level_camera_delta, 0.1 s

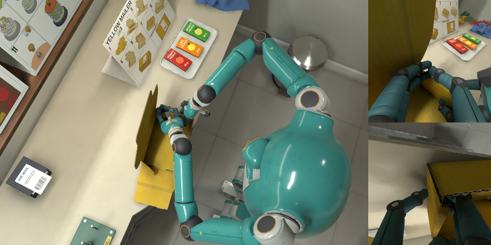R 114 1546 566, -37 92 -10, -16 -17 -97, 3, tips 0 -9 143, 12 11 145, -12 11 146. L 44 1470 579, -29 48 83, 92 -9 37, 0, tips 0 5 145, 12 -4 146, -12 -2 145. Base. Camera 2390, 8 94 33, 100 -9 0

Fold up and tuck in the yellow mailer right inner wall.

R500502500501500500497t500510496i500488495m500482490 L502513500498500498500t500499500i500501500m500500501 B500500500
